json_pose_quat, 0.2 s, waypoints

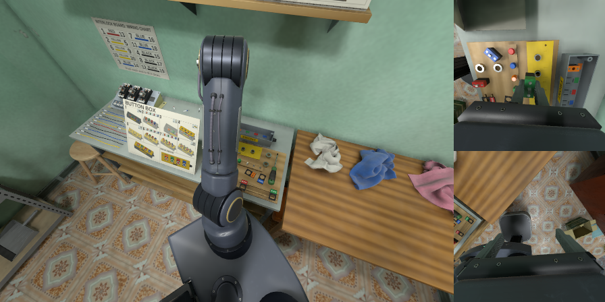R 376 -240 1176, 0 0 -100, 0 -100 0, 110. L 289 513 921, -1 -1 -100, 84 55 -1, 19. Base. Head 60 55. Camera 8 63 1558, 29 49 -82, 86 -50 0
{"right": {"position": [0.376, -0.240, 1.176], "rotation": [0.000, -1.000, 0.001, 0.000], "gripper": 0.110}, "left": {"position": [0.289, 0.513, 0.921], "rotation": [0.003, -0.475, -0.880, 0.004], "gripper": 0.019}, "base": [0.000, 0.000, 0.000], "head": [1.043, 0.964]}

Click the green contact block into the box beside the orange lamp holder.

{"right": {"position": [0.375, -0.241, 1.176]}, "left": {"position": [0.394, 0.551, 0.919], "rotation": [-0.003, -0.850, -0.526, 0.000], "gripper": 0.000}}
